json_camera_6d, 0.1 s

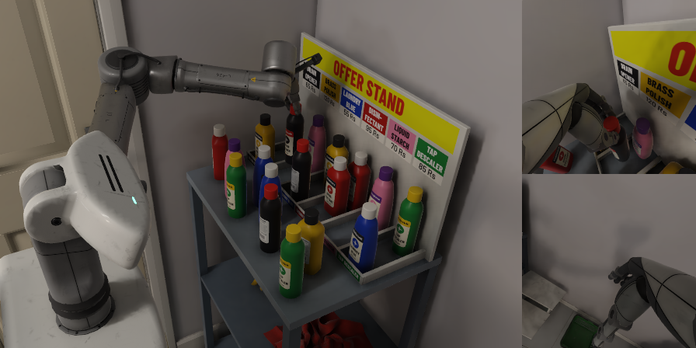R 385 224 362, -1 82 58, 89 -26 37, 104, tips 9 -10 133, 25 112 135, 7 113 135, -11 113 131. L 91 -180 1315, 34 70 63, 31 55 -78, 22, tips 15 -31 134, 26 -69 135, 6 -69 135, -11 -47 60. Base. Camera 826, 0 -82 -58
{"right": {"position": [0.385, 0.224, 0.362], "rotation": [-0.450, -0.517, 0.728, 0.893, -0.255, 0.370], "gripper": 0.104, "thumb": [0.009, -0.010, 0.133], "index": [0.025, 0.112, 0.135], "middle": [0.007, 0.113, 0.135], "ring": [-0.011, 0.113, 0.131]}, "left": {"position": [0.091, -0.180, 1.315], "rotation": [0.888, -0.459, 0.032, 0.311, 0.547, -0.777], "gripper": 0.022, "thumb": [0.015, -0.031, 0.134], "index": [0.026, -0.069, 0.135], "middle": [0.006, -0.069, 0.135], "ring": [-0.011, -0.047, 0.060]}, "base": [0.000, 0.000, 0.000]}

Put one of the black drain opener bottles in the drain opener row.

{"right": {"position": [0.386, 0.224, 0.362], "rotation": [-0.450, -0.517, 0.728, 0.893, -0.256, 0.370], "gripper": 0.104, "thumb": [0.009, -0.010, 0.133], "index": [0.025, 0.112, 0.135], "middle": [0.007, 0.113, 0.135], "ring": [-0.011, 0.113, 0.131]}, "left": {"position": [0.093, -0.211, 1.355], "rotation": [0.891, -0.453, 0.036, 0.310, 0.548, -0.777], "gripper": 0.008, "thumb": [0.017, -0.059, 0.124], "index": [0.024, -0.055, 0.130], "middle": [0.006, -0.055, 0.129], "ring": [-0.011, -0.047, 0.060]}, "base": [0.000, 0.000, 0.000]}
